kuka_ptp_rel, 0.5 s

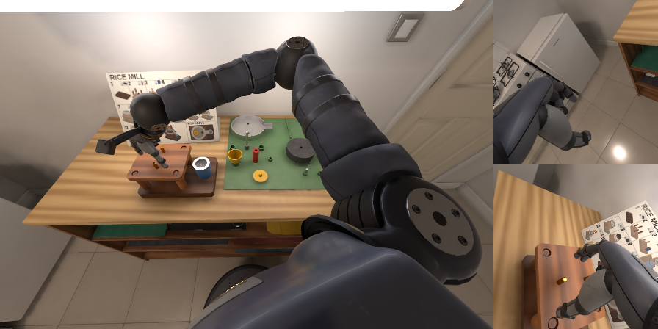R joints 103 23 -103 103 64 -60 67, 555 15 165, 2 1 -100, 92 40 3, 91, tips 15 -5 124, 23 99 125, 6 101 125, -10 40 66, -21 39 60. L joints 78 127 -72 136 76 -62 45, 301 501 200, 0 -1 -100, -88 -48 0, 37, tips 15 -11 124, 15 -83 125, 6 -44 74, -10 -40 66, -21 -39 60. Torso joints 707. Base. Head -34 52. Camera 113 -41 552, 52 -35 -78, -56 -83 0

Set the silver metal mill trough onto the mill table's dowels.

R: PTP_REL {A1 2.06, A2 4.11, A3 -0.38, A4 -1.21, A5 3.27, A6 -6.14, A7 10.77}
R: GRIP(43.0)
R: SET_thumb({thumb_x 0.2, thumb_y 18.6, thumb_z 0.2})
R: SET_index({index_x -0.1, index_y -20.3, index_z 0.1})
R: SET_middle({middle_x -0.1, middle_y -18.2, middle_z 0.0})
L: PTP_REL {A1 0.00, A2 -0.01, A3 -0.05, A4 -0.06, A5 0.00, A6 0.04, A7 -0.04}
L: GRIP(37.2)
